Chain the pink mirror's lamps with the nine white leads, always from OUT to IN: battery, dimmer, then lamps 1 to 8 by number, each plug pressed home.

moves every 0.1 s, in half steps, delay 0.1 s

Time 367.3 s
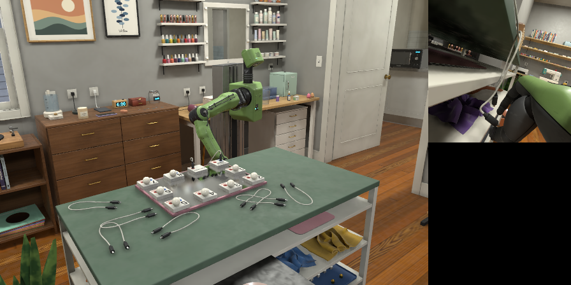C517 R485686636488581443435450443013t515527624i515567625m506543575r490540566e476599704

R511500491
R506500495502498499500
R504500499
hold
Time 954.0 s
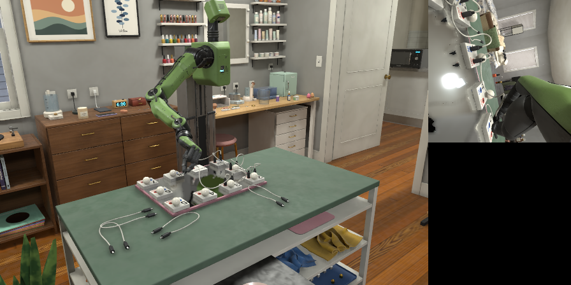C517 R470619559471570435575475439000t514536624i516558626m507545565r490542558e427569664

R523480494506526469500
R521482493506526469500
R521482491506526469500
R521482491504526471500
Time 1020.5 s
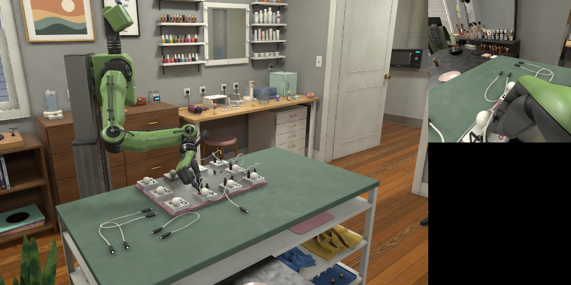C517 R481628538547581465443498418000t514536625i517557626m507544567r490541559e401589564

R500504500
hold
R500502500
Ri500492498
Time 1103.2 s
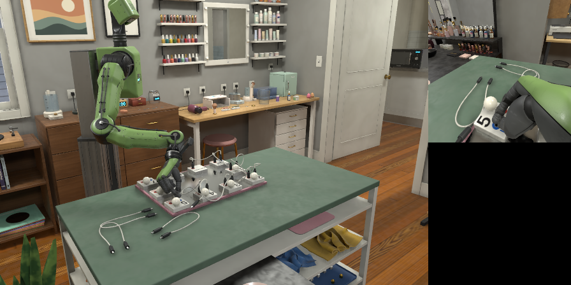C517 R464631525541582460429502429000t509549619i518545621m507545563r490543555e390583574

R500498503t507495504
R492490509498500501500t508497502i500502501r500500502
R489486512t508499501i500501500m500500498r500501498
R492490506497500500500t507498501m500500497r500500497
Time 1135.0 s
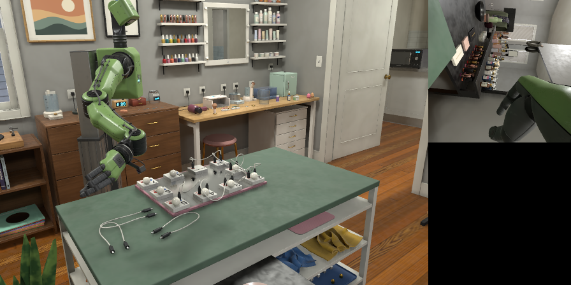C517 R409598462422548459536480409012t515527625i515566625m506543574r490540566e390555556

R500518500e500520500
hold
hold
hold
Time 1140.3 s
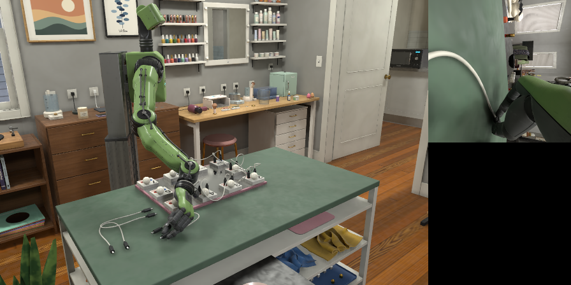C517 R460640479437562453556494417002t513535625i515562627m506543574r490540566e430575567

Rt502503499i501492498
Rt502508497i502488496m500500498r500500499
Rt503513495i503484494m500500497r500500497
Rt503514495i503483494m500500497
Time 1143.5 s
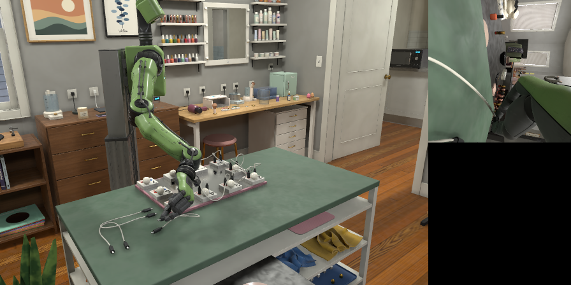C517 R460625479433557452554492416000t514536624i516558626m506544565r490543558e428565565

R500488500
hold
hold
hold
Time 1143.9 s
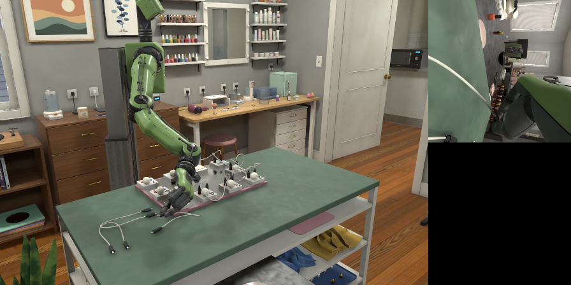C517 R460622479433557452554492416000t514536624i516558626m506544565r490543558e428561565

hold
R498492501500502503500
R497484500498504507500
R496474498498506510500
R493468498497508513500
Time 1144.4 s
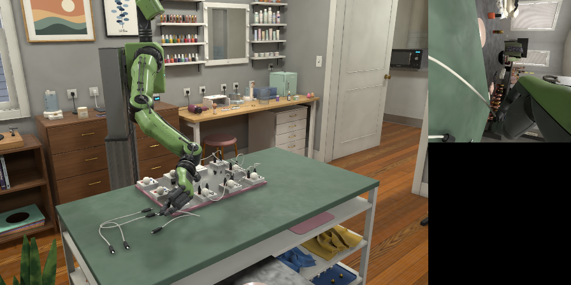C517 R460621479432555452553493416000t514536624i516558626m506544565r490543558e429561565

R492456499497510515500
R489446499495512519500
R487434500498514523500
R483426501498518525500
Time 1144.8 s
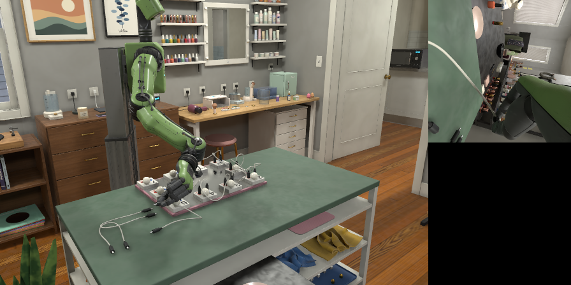C517 R458612479423547456548496412000t514536624i516558626m506544565r490543558e431558564

R481414503499520527500
R478404505500522528500
R477396506503524529500
R475394508503524526500
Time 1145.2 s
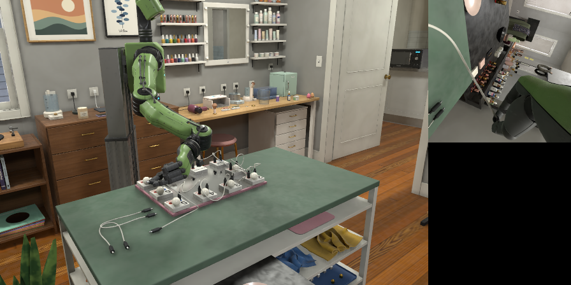C517 R454595479411531467536504407000t514536624i516558626m506544565r490543558e434553562

R474392506502524524500r500499501
R472392507504522523500t501509498
R471392506504522520500t501508498
R474392506503522516500
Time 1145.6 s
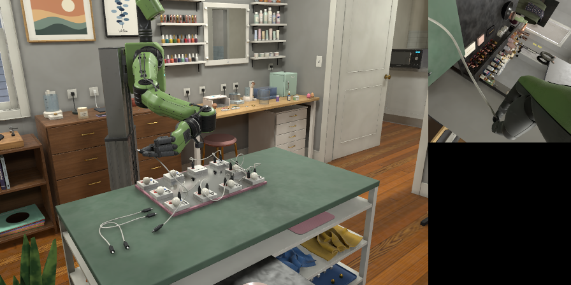C517 R448573481403515483519511402000t514536625i516558626m506544565r490542558e437545559

R474396506502520512500
R477400506499518508500
R483410504495514504500
R488420502493510501500
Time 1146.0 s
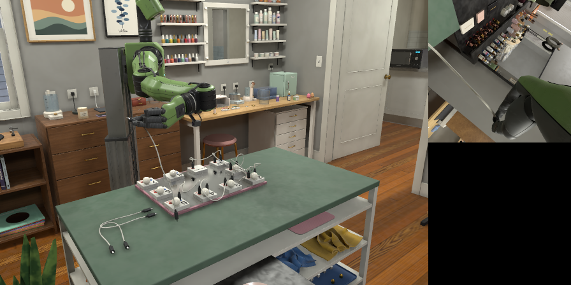C517 R443551482400507497504514401000t513536625i516559626m506544565r490542559e438535557

R493430501489506496500m500500501
R499440498486502493500
R507452496481500490500
R513460494479496487500
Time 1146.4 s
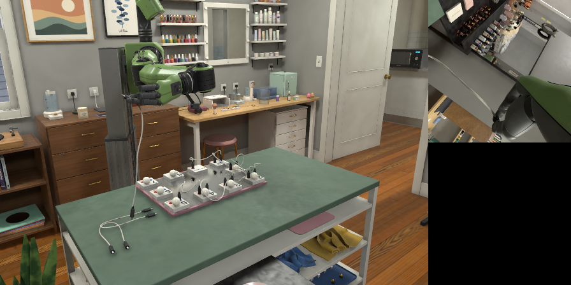C517 R442536483400509501499507400000t513536625i516559626m507544566r490542559e437527556

R519472492476494484500
R525480490476490481500
R531490490474488478500
R534494490472488476500
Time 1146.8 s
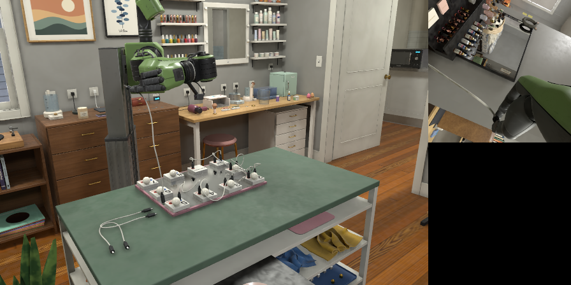C517 R445530481402520495503490401000t513536625i516559626m507544566r490542559e437523556

R535496492471488475500
R533496493473490473500
R533496496473490470500
R534496498473492470500
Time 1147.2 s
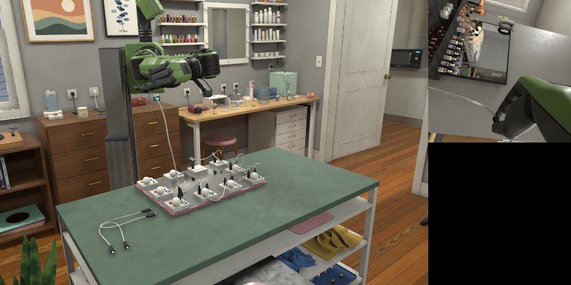C517 R452530478408535482507470405000t513536625i516559626m507544566r490542559e437522556

R534496500474492469500
R533496502474494469500
R534498503476494468500
R532498504476494468500
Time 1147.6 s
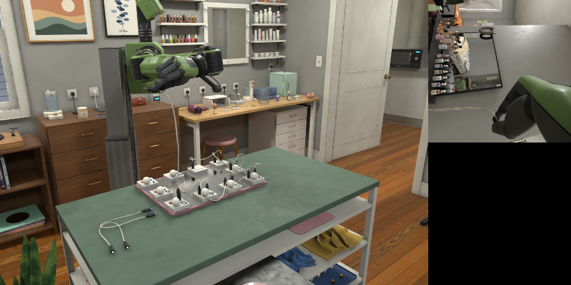C517 R460530477419549469504451413000t513536625i516559626m507544566r490542559e437522556

R532498504476494468500
R532498504476494468500
R535498505479494468500
R535498505480492467500
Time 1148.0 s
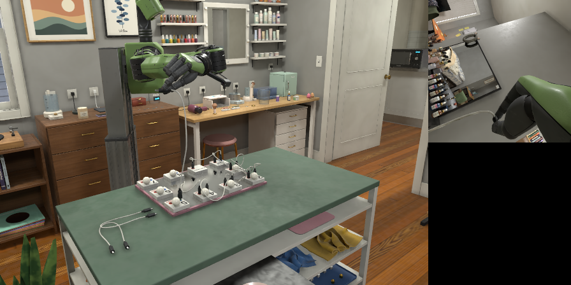C517 R467530477433560456494437423000t513536625i516559626m507544566r490542559e437522556

R536498506479492465500
R535498508479494465500
R535498508480492467500
R535498508482492466500
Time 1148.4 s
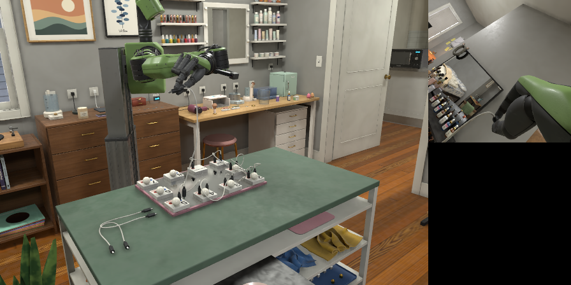C517 R475530478450566444482429432000t513536625i516559626m507544566r490542559e437523556

R538500508483492464500
R536500509483492464500
R537500511483490464500
R537498511485490463500
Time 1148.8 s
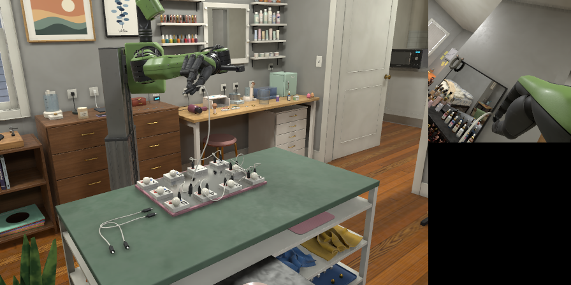C517 R483530479471568433467427440000t513536625i516559626m507544566r490542559e437524556

R539498512487490462500
R537500513488490463500
R536500515488492463500
R534500513489492462500
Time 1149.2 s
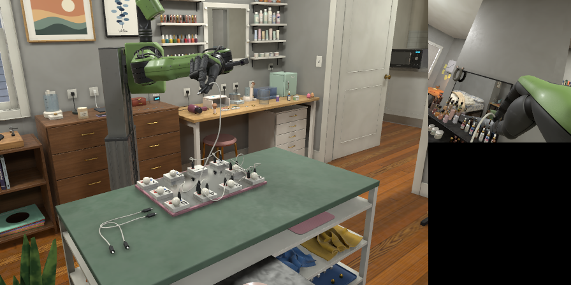C517 R492530481493566425453432445000t513536625i516559626m507544566r490542559e438525556

R536500515491490461500
R534502516491490461500
R532502517492492462500
R532502517492492462500
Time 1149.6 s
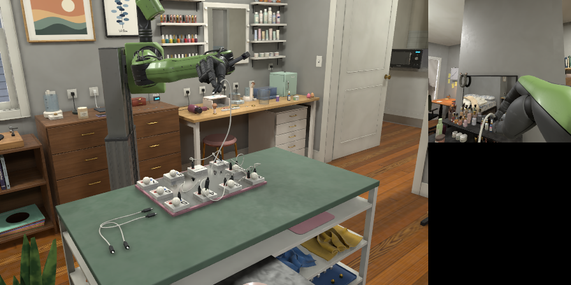C517 R500530484515559420438443446000t513536625i516559626m507544566r490542559e438527556

R532500517494490461500
R530502517494492461500
R527502517496492464500
R526502515497492468500
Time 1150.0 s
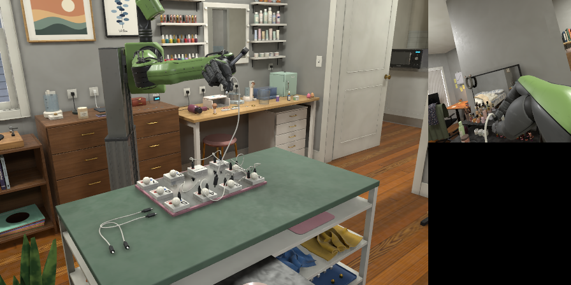C517 R507530487534548419428458445000t513536625i516559626m507544566r490542559e438528556

R521500513500494472500
R517500512500494474500
R515500508498496478500
R511502507499496483500
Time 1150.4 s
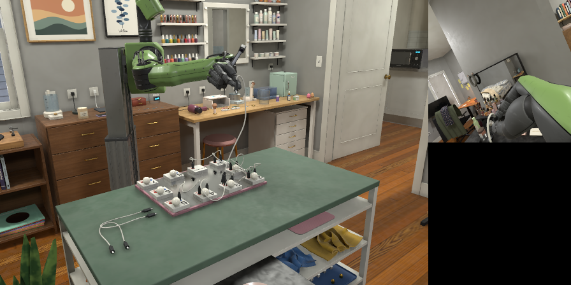C517 R512530489547538420423473442000t513536625i516559626m507544566r490542559e438530557

R508500506500498487500t502509497i501492498
R507500505501498492500
hold
hold
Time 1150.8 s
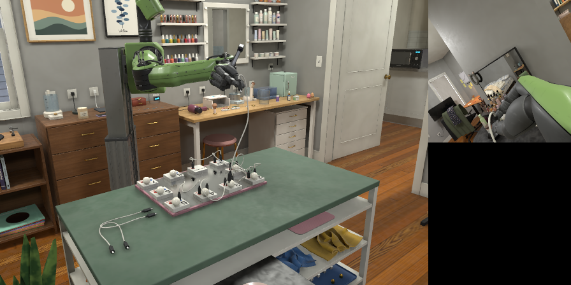C517 R515530491552533421422480440000t513537624i515559627m507544566r490542559e438531557

Rt502507498
hold
hold
hold
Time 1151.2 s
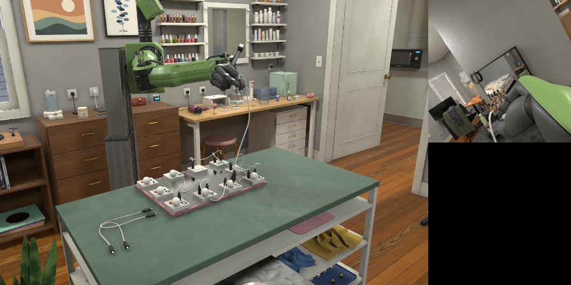C517 R515530491552532421422481440000t514538624i515560627m507544566r490542559e438531557

hold
hold
B498500497
B489500485
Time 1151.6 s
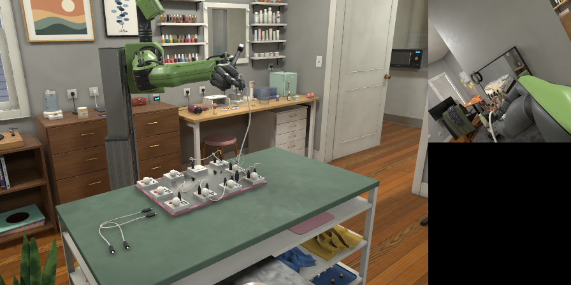C517 R515530491552533421422481440000t514538624i515560627m507544566r490542559e438531557

B476501467
R490498498 B464502447
R482496494500500497500 B457503436
B456503436
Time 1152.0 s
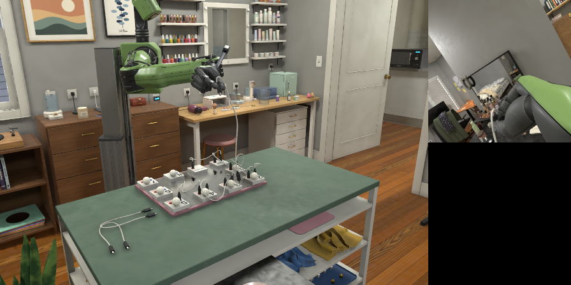C517 R493530483546533417418480446000t514537624i515559627m507544566r490542559e421531554

B461502444
B472502459
R512500505 B486501479
R511500504
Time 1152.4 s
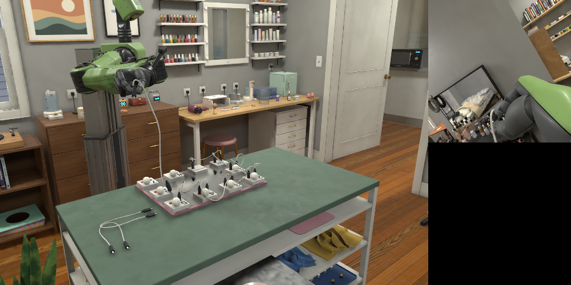C517 R442530471533532411410482460000t514537624i515560627m507544566r490542559e385531553

R513502503t502506498i502490497
hold
hold
hold
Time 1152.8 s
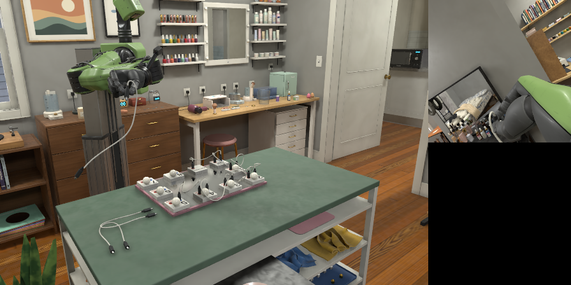C517 R442530470532532411410481461000t514537624i516559626m507544566r490542559e382531553

hold
hold
hold
hold
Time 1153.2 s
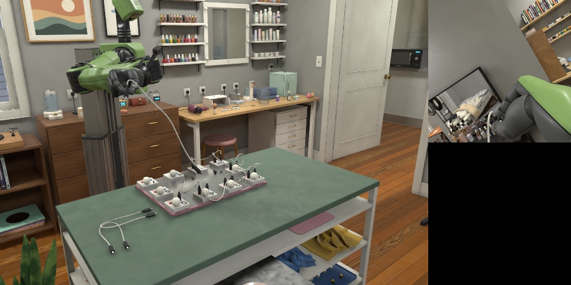C517 R441530471532532411410481461000t514536624i516559626m507544566r490542559e383531553

hold
hold
hold
hold
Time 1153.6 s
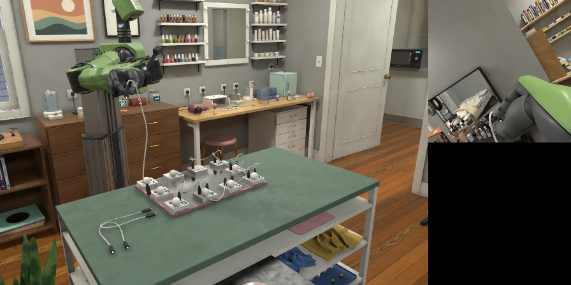C517 R441530471532532411410481461000t514536624i516559626m507544566r490542559e383531553

hold
hold
R502502496502498499500
R505508491500496497500
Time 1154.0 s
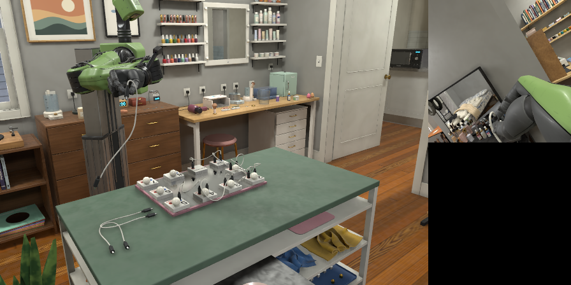C517 R441530471532532411410481461000t514536624i516559626m507544566r490542559e383531553

R509514482502492496500
R509518477502490496500
R513520471502488493500
R516526469504486492500
